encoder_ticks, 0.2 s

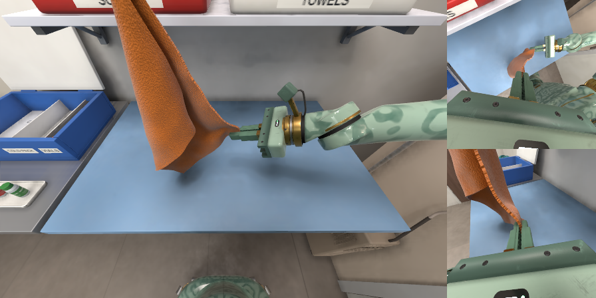R joints 123 51 -118 131 44 -11 44, 480 -31 962, 33 85 -40, 94 -29 15, 3. L joints 142 31 -69 84 -113 140 156, 452 122 1259, 17 -31 -94, -65 -75 12, 3. Torso joints 202. Base. Head 0 50. Camera 206 0 1230, 64 0 -77, 0 -100 0
3451,2631,704,3537,2554,1923,2551,3,3667,2404,1266,3002,766,3646,3825,3,202,0,0,2048,2048,2617

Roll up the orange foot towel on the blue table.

3628,2578,528,3473,2545,2123,2450,0,3673,2444,1265,3044,773,3654,3796,0,202,0,0,2048,2048,2616
